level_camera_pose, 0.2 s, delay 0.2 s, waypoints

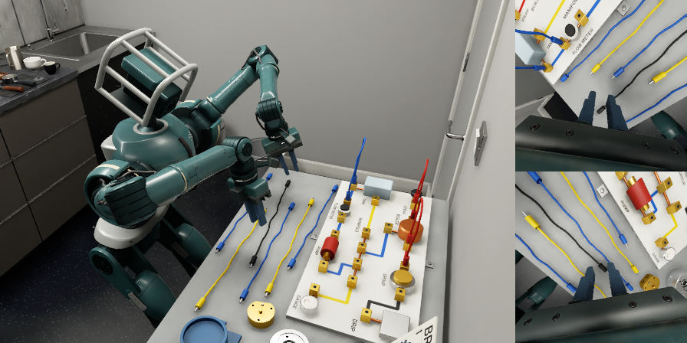R -11 726 893, 23 97 -10, 65 -23 -72, 24. L 92 725 1135, 32 95 -3, -93 31 -19, 20. Base. Camera 844, -1 54 84, 100 2 0
R497681473523597490565477428024 L523681534532595497407531481020 B500500500

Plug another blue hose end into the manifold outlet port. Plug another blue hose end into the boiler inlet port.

R477684478507597478575481437024 L508684550526596513403526499020 B500499500
